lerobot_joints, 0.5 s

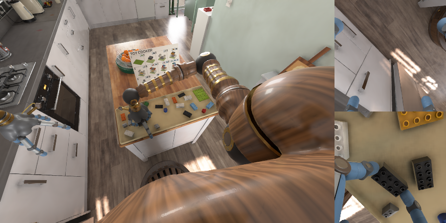R joints 30 78 -107 120 -110 82 -6, 498 -11 49, 0 0 -100, 16 -99 0, 60, tips 0 -40 179, 138 0 164, 0 40 179, -138 0 164. L joints 75 106 -112 110 98 -64 120, 579 504 162, 0 0 -100, 0 -100 0, 195, tips 0 110 179, 110 0 179, 0 -110 179, -110 0 179. Torso joints 436. Camera 100 -25 766, 48 -22 -85, -42 -91 0
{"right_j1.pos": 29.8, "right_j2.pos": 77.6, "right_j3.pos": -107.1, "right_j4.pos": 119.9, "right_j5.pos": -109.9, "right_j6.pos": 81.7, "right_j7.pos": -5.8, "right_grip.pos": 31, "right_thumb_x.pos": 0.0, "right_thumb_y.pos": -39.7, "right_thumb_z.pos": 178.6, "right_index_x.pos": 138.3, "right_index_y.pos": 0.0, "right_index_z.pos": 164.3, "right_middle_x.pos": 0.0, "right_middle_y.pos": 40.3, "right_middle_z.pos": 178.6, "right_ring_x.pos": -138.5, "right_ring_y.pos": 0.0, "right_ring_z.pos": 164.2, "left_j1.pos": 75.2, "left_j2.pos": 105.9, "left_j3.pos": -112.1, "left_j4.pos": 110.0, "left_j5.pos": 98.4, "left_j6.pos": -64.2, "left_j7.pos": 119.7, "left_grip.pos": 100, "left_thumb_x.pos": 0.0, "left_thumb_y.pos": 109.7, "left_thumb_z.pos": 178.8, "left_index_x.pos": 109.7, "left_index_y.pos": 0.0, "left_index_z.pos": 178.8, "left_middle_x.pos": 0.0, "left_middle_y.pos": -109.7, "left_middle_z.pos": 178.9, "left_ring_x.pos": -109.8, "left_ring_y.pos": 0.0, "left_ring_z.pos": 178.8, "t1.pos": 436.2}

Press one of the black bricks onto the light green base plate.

{"right_j1.pos": 43.6, "right_j2.pos": 79.3, "right_j3.pos": -106.9, "right_j4.pos": 125.3, "right_j5.pos": -109.1, "right_j6.pos": 82.6, "right_j7.pos": 3.6, "right_grip.pos": 23, "right_thumb_x.pos": 0.0, "right_thumb_y.pos": -36.0, "right_thumb_z.pos": 177.9, "right_index_x.pos": 131.4, "right_index_y.pos": 0.0, "right_index_z.pos": 168.5, "right_middle_x.pos": 0.0, "right_middle_y.pos": 35.5, "right_middle_z.pos": 177.8, "right_ring_x.pos": -137.8, "right_ring_y.pos": 0.0, "right_ring_z.pos": 163.9, "left_j1.pos": 75.2, "left_j2.pos": 105.9, "left_j3.pos": -112.1, "left_j4.pos": 109.9, "left_j5.pos": 98.5, "left_j6.pos": -64.3, "left_j7.pos": 119.7, "left_grip.pos": 100, "left_thumb_x.pos": 0.0, "left_thumb_y.pos": 109.7, "left_thumb_z.pos": 178.8, "left_index_x.pos": 109.7, "left_index_y.pos": 0.0, "left_index_z.pos": 178.8, "left_middle_x.pos": 0.0, "left_middle_y.pos": -109.7, "left_middle_z.pos": 178.9, "left_ring_x.pos": -109.8, "left_ring_y.pos": 0.0, "left_ring_z.pos": 178.8, "t1.pos": 435.5}
